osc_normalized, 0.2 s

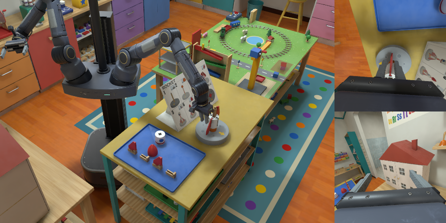R 185 -436 430, 98 18 -7, 17 -98 -10, 110. L 389 646 172, -2 18 -98, -68 -72 -12, 22. Base. Camera 1674 497 1328, -76 -3 -65, -5 100 0

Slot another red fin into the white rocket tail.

[-0.001, -0.003, -0.001, 0.000, 0.000, 0.000, -1.00, 0.191, -0.246, -0.046, 0.105, -0.167, -0.350, 0.54, 0.000, 0.000, 0.000]
